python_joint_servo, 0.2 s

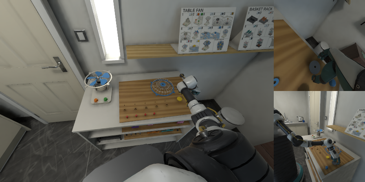R joints 17 44 57 6 -72 81, 365 -703 48, 0 0 -100, -8 -100 0, 65, tips 15 7 124, 24 87 126, 7 87 125, -10 40 66, -21 39 59. Torso joints 385. Base. Head -26 47. Camera 70 -41 705, 60 -30 -74, -44 -90 0
arm.servo_j([0.289, 0.774, 0.992, 0.100, -1.259, 1.409])
arm.gripper.move(0.065)
arm.move_thumb(0.015, 0.007, 0.124)
arm.move_index(0.024, 0.087, 0.126)
arm.move_middle(0.007, 0.087, 0.125)
arm.move_ring(-0.010, 0.040, 0.066)
arm.move_little(-0.021, 0.039, 0.059)
torso.move(0.385)
base.move(0.000, 0.000, 0.000)
head.move(-0.455, 0.822)

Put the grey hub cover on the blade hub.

arm.servo_j([0.308, 0.754, 0.938, 0.076, -1.219, 1.406])
